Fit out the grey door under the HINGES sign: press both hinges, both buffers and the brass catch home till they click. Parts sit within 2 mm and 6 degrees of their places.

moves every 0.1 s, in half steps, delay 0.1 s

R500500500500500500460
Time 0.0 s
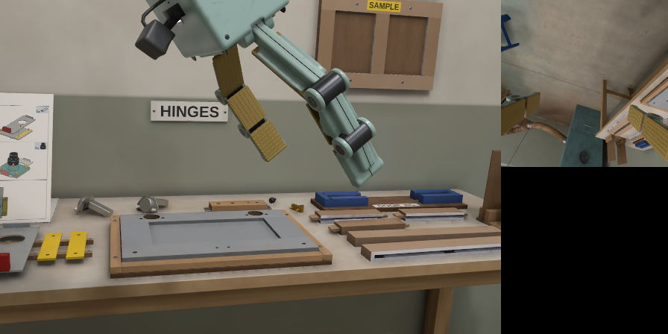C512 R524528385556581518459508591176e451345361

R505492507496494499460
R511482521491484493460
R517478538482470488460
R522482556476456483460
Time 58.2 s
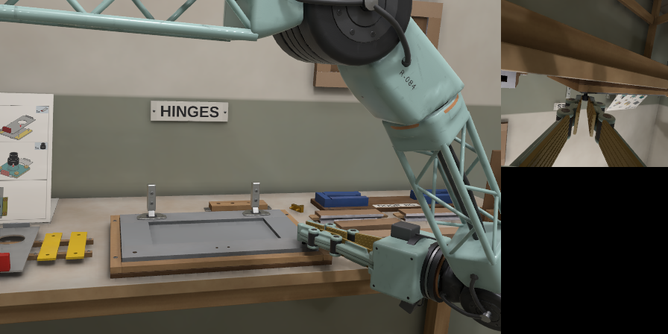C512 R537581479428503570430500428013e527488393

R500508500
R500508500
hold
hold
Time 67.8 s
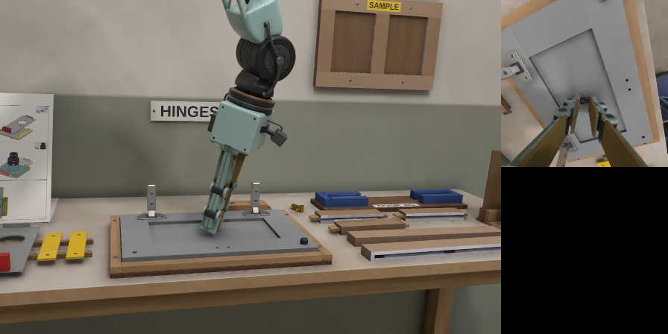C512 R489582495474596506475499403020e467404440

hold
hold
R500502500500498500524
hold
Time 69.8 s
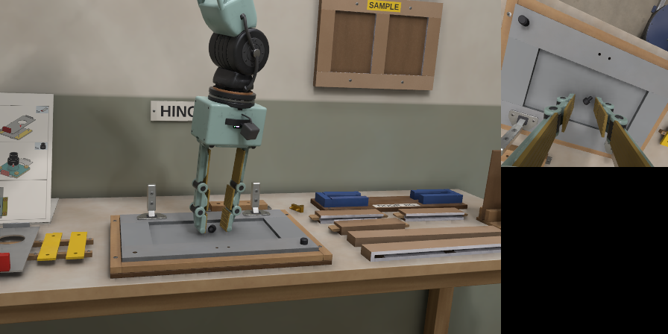C512 R490582498491599505408493461044e459399443

R501502506489554493500
R501502506489552493500
R503500506489550493500
R503500506491548493500
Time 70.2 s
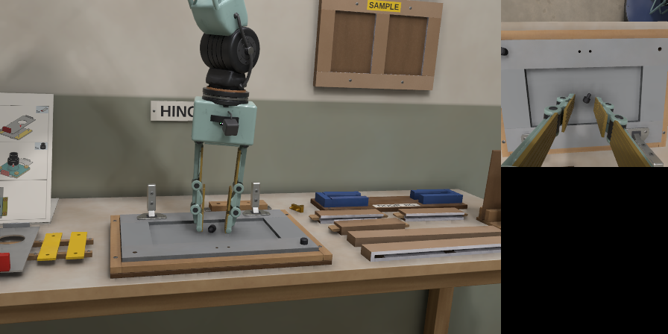C512 R490583499496600500400496499044e456400446

R501498504491542493500
R501500504493534495500
R501500504496522497500
R500500502498510498500
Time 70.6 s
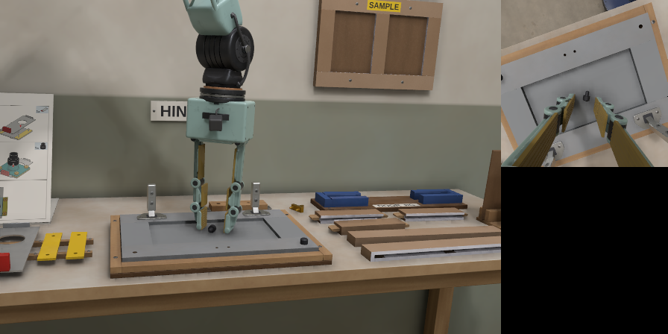C512 R490582500498600495403500524044e454401448

hold
hold
R498502500
R496504501500498500460
R498504500500498500460
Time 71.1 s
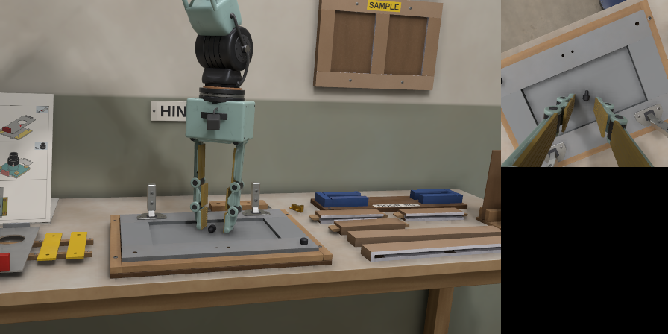C512 R490583500499600495403500525044e453401448

R500502500500500500460
R500502500500500500466
hold
hold
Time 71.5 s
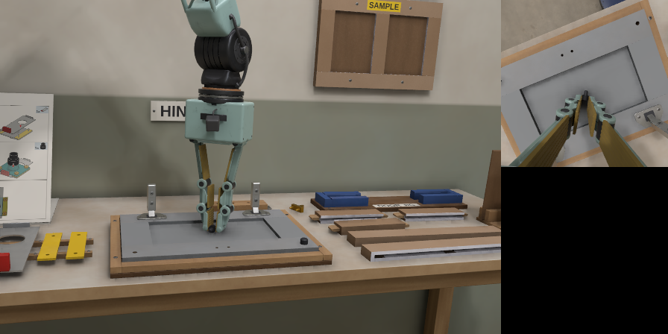C512 R490583500499600495403500525013e453401448

R500498500
R500486500
R500472498500498502500
R495464491499486510500
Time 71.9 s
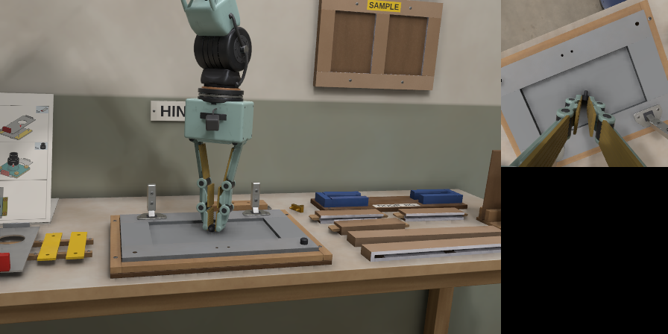C512 R490580500499600495403500524013e453399447

R490464483501474520500
R485470478504466528500
R480476472506462533500
R477480467509460535500
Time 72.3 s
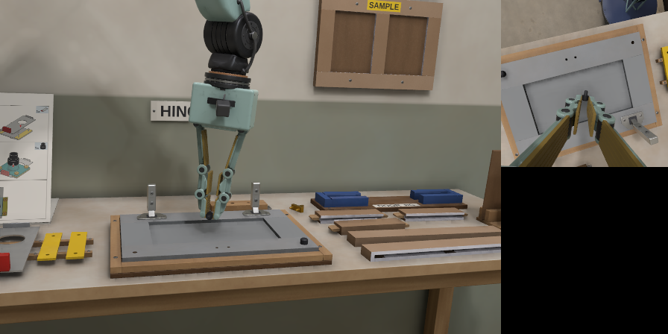C512 R487573495484599495401484501013e457396442

R475484463513462539500
R472486457519464540500
R468488456524466541500
R465490452528468543500
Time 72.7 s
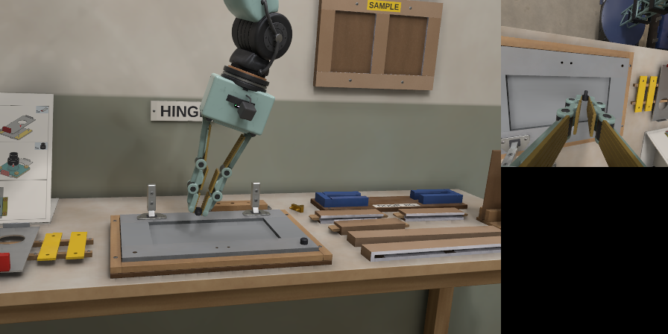C512 R482570488464593499410465475013e467398435

R465494450532472544500
R467496450538476543500
R467498450544480543500
R465500450548484540500
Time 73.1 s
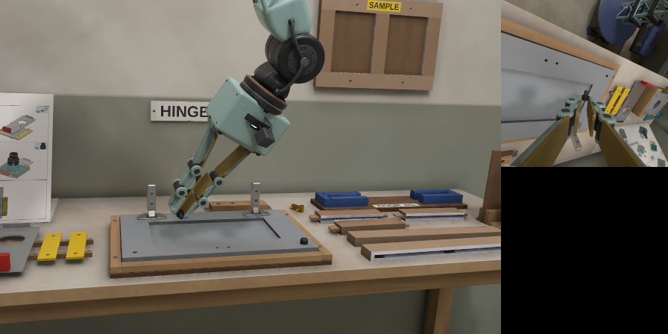C512 R474569476436576512432451445013e481404426

R467504452550490540500
R470506454553496535500
R472508455555502533500
R472510459556508529500
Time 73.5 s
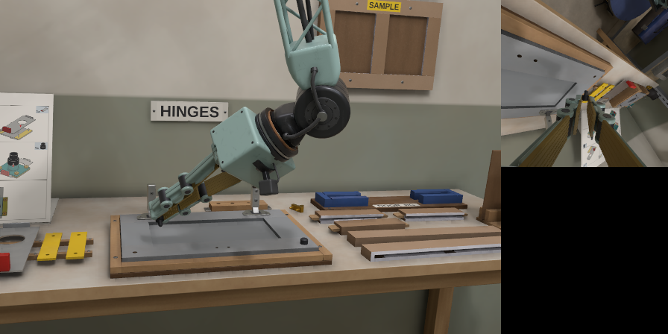C512 R468570468421554530445459427013e498417415

R475512465558512525500
R480514468557518519500
R482518472554524515500
R485522476550526510500
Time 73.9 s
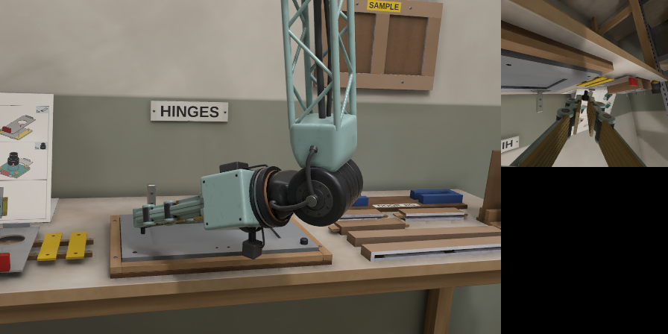C512 R463572461420525554442482421013e514438404

R490526483543526506500
R492526489527518504500
R497524494512508502500
R498516498
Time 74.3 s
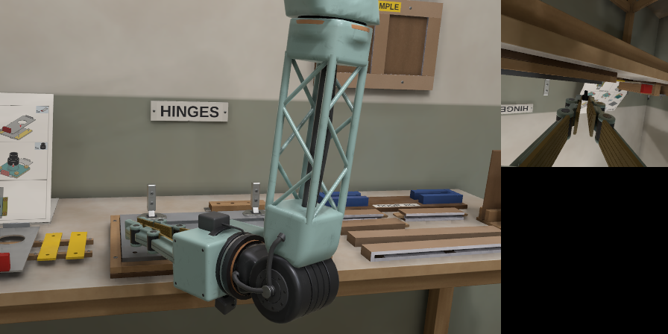C512 R461577458429505570430499429013e522456399

hold
hold
hold
R500502502
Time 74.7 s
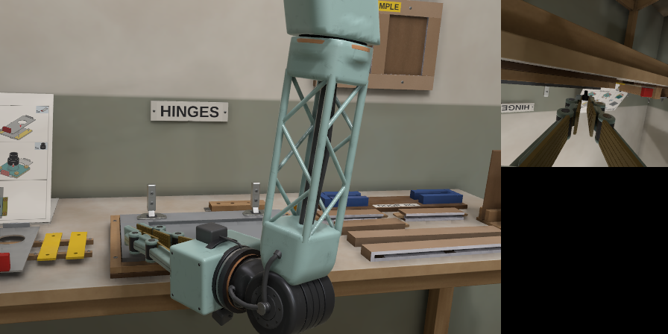C512 R461578458429505570430500429013e522456399

R500506502502500502500
R500508502
R500510500
R500510500
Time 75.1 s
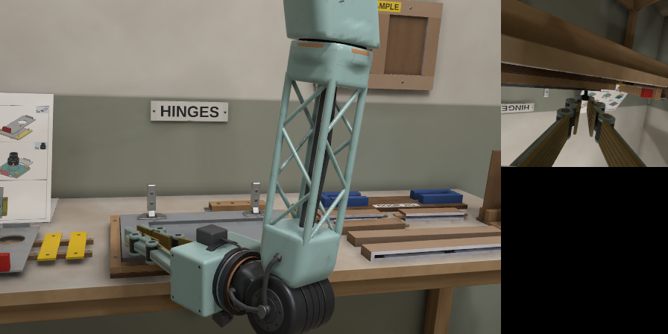C512 R461580458429504570430500428013e522459399

R500510500
R500510500
R500512500
R500508500
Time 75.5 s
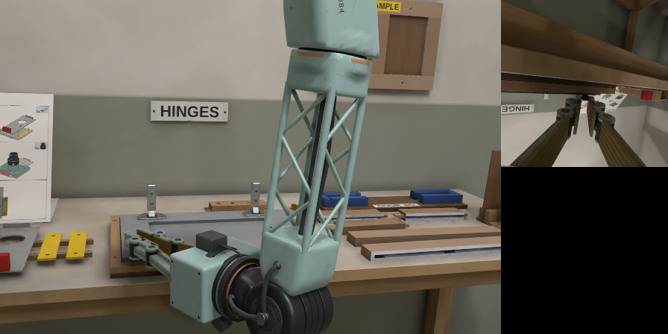C512 R461582458429503570430500429013e522461399

R500504500
hold
hold
R500506500
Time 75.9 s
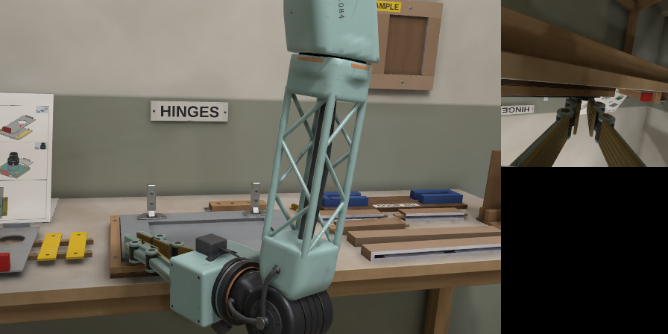C512 R461582458429504570430500429013e522461399

R500510500
R500514500
R500516500
hold
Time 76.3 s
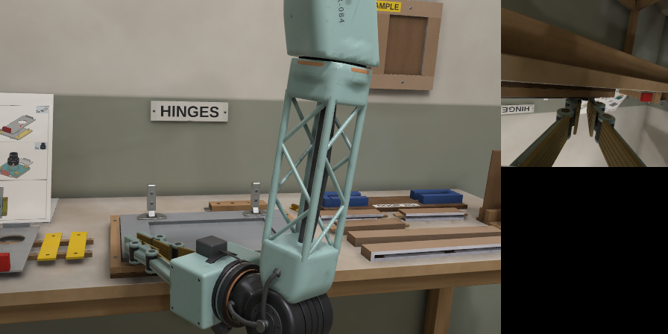C512 R461583458429501570430500429013e523464400

hold
R500506500
R500498500
R500496500
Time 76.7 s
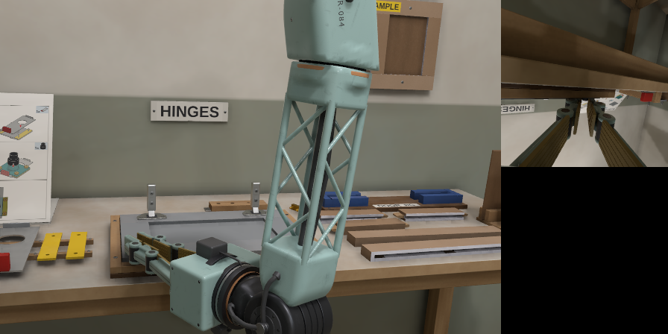C512 R461583458429503570430500429013e523462400

hold
hold
hold
R500500500500500500500
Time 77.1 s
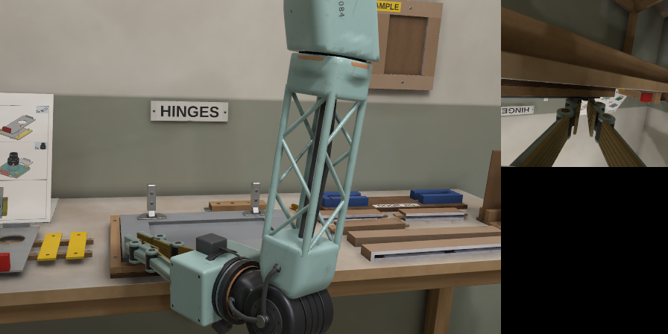C512 R461583458429504570430500429013e522461399

hold
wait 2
R500498500500500500521
hold
hold
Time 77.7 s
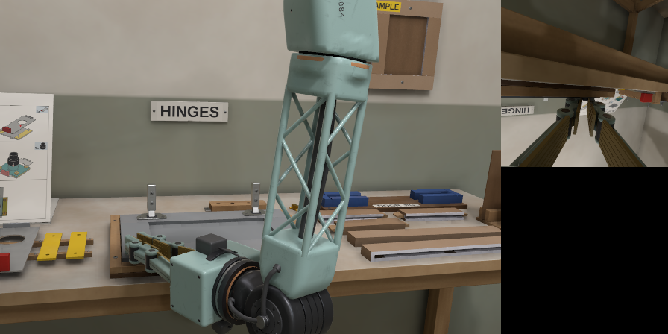C512 R461583458429504570430500429013e522461399

hold
hold
hold
R500494500
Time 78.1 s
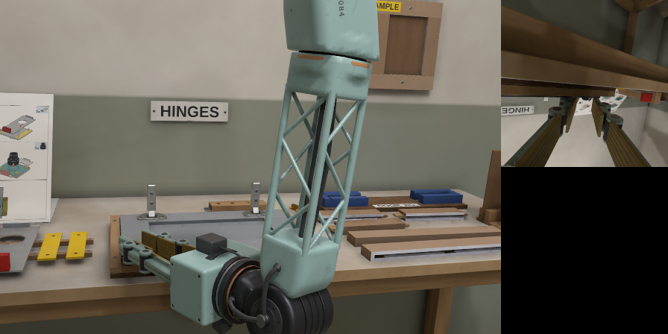C512 R461582458429504570430500429034e522461400

R500478500
R502458502500498498500
R510438511501494490500
R517428524499488478500
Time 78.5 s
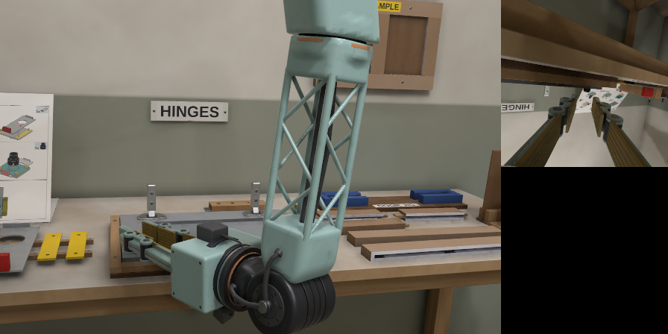C512 R462572460427508568432504427034e520451400

R530434540499480464500
R539444553498474456511
R552452570498472452500
R564456584497472448500
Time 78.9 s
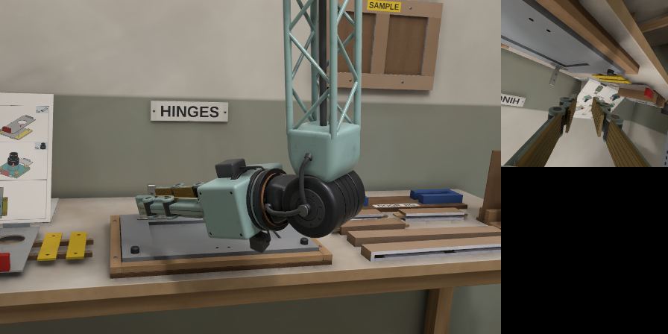C512 R470562470422529556448520417044e507424407

R573464597497472446500
R576474601497474448500
R576482605499476450500
R578488605500478452500
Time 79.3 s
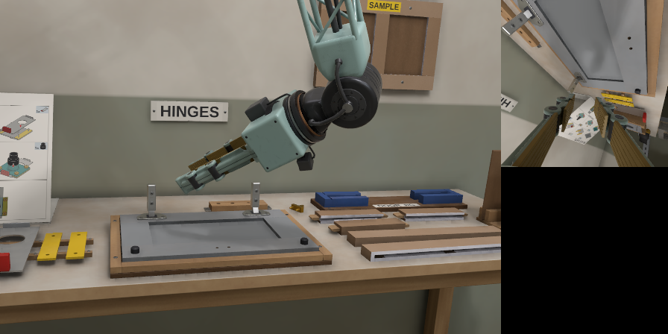C512 R487555493429561536481533408045e492410418

R578492605500480452500
R579496607502482451500
R578504605502482451500
R578510605502480451500
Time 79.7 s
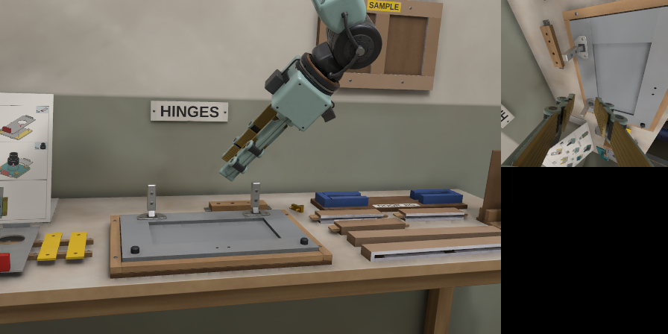C512 R502554512445579527505535406045e482410430

R578516605502478451500
R578520605501478449500
R578528605501478445500
R578536601501476443500
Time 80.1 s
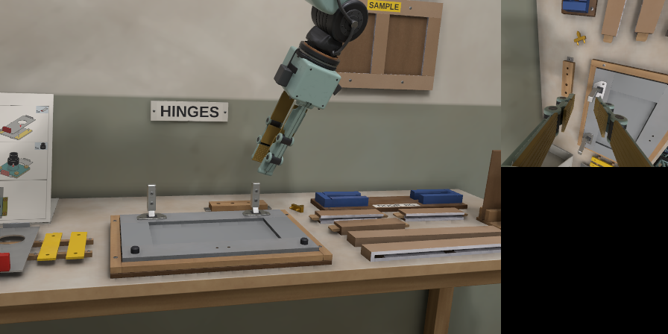C512 R521558537474595517537526411045e475420443

R573546595502474439500
R568556586502474437500
R554560570502474441500
R544568555501478447500
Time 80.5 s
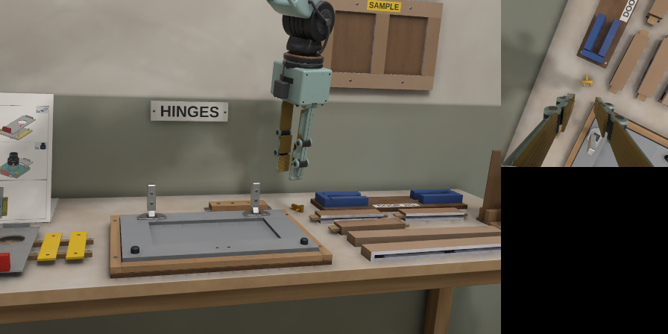C512 R534568554507599515561507421045e467430456

R527564533501486464500
R512554515503494479500
R506532501503498490500
R501518496
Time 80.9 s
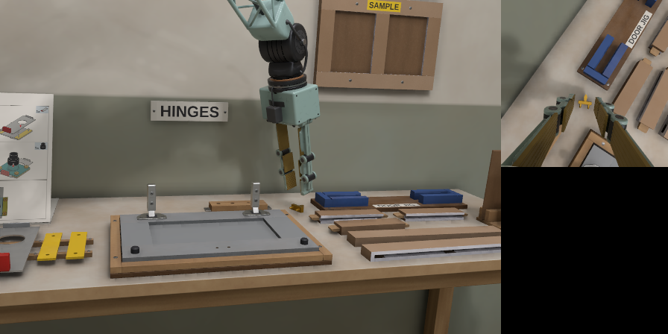C512 R536577558519597516565500424045e463434460

hold
hold
hold
hold
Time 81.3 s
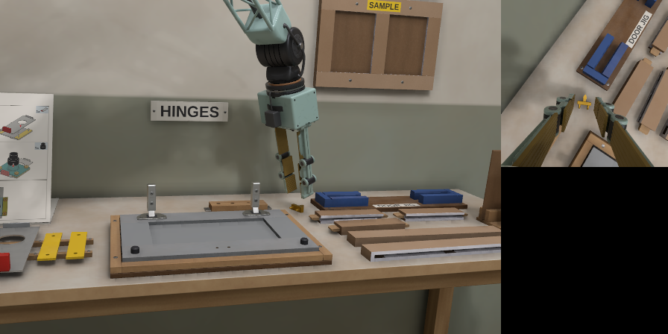C512 R536578557520597516565500424045e463434461

hold
R500502498
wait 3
R504512501
R506526503
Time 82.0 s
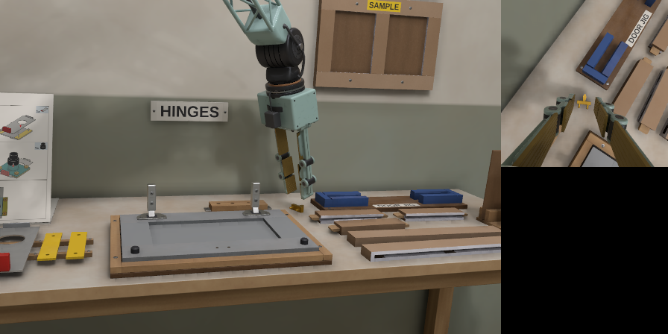C512 R536578557520597516565500424045e463435461

R504534503
R503532504
R503524504
R502522502
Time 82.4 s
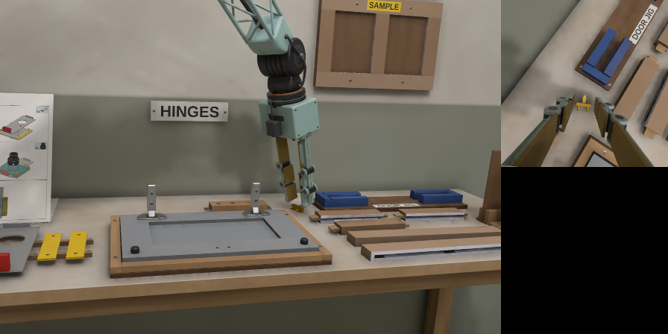C512 R537584558519597516565500424045e464440462

R502516502
R502508502
R502506500
hold
